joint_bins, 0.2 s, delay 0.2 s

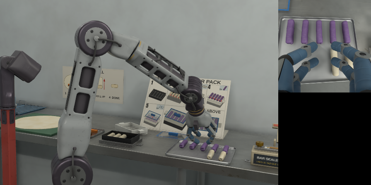R joints 51 4 118 43 37 7, 727 -335 76, 59 -8 -80, 0 -99 10, 25, tips 18 -21 147, 18 20 147, -18 21 146, -18 -21 146. Torso joints 192. Base. Camera -554 -595 432, 91 38 -14, 39 -92 3

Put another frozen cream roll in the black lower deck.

129 131 128 131 127 124 51 128 128 128 128 128 128 128 128 128 128 128 128 128 128 128 128
